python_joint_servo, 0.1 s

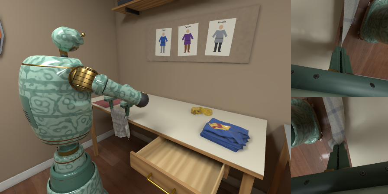R joints 67 27 -79 99 99 -107 14, 445 -81 856, 0 6 -100, 100 0 0, 1. L joints 50 29 -54 103 98 -125 10, 451 139 857, 0 -8 -100, -100 -1 0, 2. Torso joints 331. Base. Camera -248 -888 1320, 72 63 -29, 66 -75 -1
right.servo_j([1.175, 0.464, -1.371, 1.732, 1.725, -1.865, 0.241])
right.gripper.move(0.001)
left.servo_j([0.867, 0.513, -0.940, 1.791, 1.710, -2.184, 0.171])
left.gripper.move(0.002)
torso.move(0.331)
base.move(0.000, 0.000, 0.000)

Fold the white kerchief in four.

right.servo_j([1.175, 0.463, -1.370, 1.729, 1.726, -1.864, 0.239])
right.gripper.move(0.000)
left.servo_j([0.868, 0.512, -0.940, 1.788, 1.710, -2.184, 0.169])
left.gripper.move(0.000)
base.move(0.017, 0.000, 0.000)
